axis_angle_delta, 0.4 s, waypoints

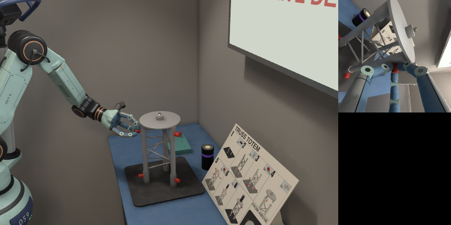R 443 253 264, 92 -21 -32, 1 -82 57, 11, tips 0 -12 145, 11 8 146, -14 7 146. Base. Camera 757 -902 858, -14 91 -40, 99 13 -4

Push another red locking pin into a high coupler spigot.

position: -0.2 -0.1 -0.1; rotation: 0.21 -0.45 0.87 0.3; gripper: 1.3; thumb: 0.0 -0.2 0.0; index: 0.2 0.1 0.0; middle: -0.2 0.1 0.0
base: 0.0 0.0 0.0
